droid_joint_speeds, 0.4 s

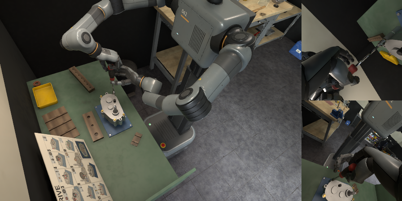R joints 63 45 -59 76 -73 111 58, 471 -115 1154, -1 0 -100, -98 20 1, 26, tips 17 25 124, 25 68 125, 6 66 125, -13 40 67. L joints 75 36 -119 103 -65 -52 51, 468 -112 1084, 94 -35 -1, 35 93 14, 52, tips 17 -12 123, 27 -81 125, 6 -81 124, -16 -81 121. Torso joints 843. Base. Camera 682 495 1807, -36 -45 -82, -86 50 10

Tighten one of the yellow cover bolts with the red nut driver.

[-0.01, 0.01, 0.01, 0.01, 0.00, -0.01, 0.01, 0.91, 0.002, 0.028, -0.008, -0.003, -0.014, -0.004, 0.000, -0.007, -0.005, 0.000, 0.000, -0.008, 0.00, 0.00, 0.00, 0.00, 0.01, 0.00, -0.01, 0.45, 0.000, 0.000, 0.000, 0.000, 0.000, 0.000, 0.000, 0.000, 0.000, 0.000, 0.000, 0.000, 0.000, 0.000, 0.000, 0.000]
